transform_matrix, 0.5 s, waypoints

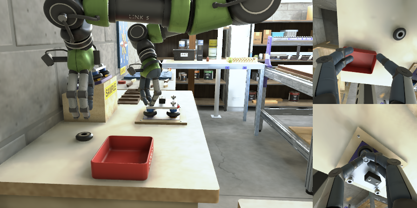R 546 9 69, 1 0 -100, 84 -55 1, 6, tips 0 -12 144, 12 11 145, -12 12 145. L 558 368 131, 0 0 -100, 37 -93 0, 54, tips 0 36 145, 12 -35 146, -12 -35 146. Base. Camera 176 871 291, 36 -90 -24, -93 -37 0
right matrix: 0.546 0.838 0.007 0.546 0.838 -0.546 -0.002 0.009 0.002 0.007 -1.000 0.069; gripper: 0.006; thumb: 0.000 -0.012 0.144; index: 0.012 0.011 0.145; middle: -0.012 0.012 0.145
left matrix: 0.928 0.373 -0.003 0.558 0.373 -0.928 -0.001 0.368 -0.003 0.000 -1.000 0.131; gripper: 0.054; thumb: 0.000 0.036 0.145; index: 0.012 -0.035 0.146; middle: -0.012 -0.035 0.146
base: 0.000 0.000 0.000

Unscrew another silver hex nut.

right matrix: -0.583 0.812 0.008 0.547 0.812 0.583 0.004 0.005 -0.002 0.009 -1.000 0.070; gripper: 0.000; thumb: 0.000 0.002 0.138; index: 0.012 0.003 0.141; middle: -0.012 0.004 0.142
left matrix: 0.928 0.373 -0.002 0.559 0.373 -0.928 -0.001 0.368 -0.002 0.000 -1.000 0.131; index: 0.012 -0.034 0.147; middle: -0.012 -0.034 0.147
